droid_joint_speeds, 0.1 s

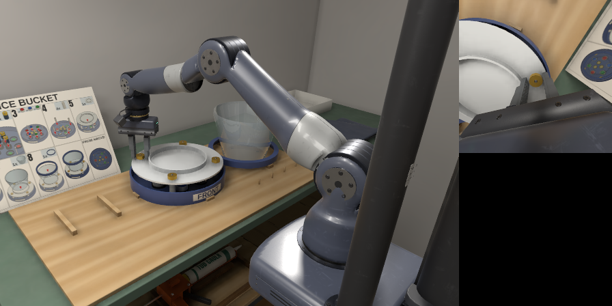R joints -8 67 38 0 76 -123, 693 95 98, -1 0 -100, 75 66 0, 31. Torso joints 549. Base. Camera -206 607 583, 64 -64 -42, -69 -72 4

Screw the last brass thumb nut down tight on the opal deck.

[0.00, 0.01, -0.02, 0.02, 0.02, -1.98, 0.72, 0.000, 0.000, 0.000, 0.00]
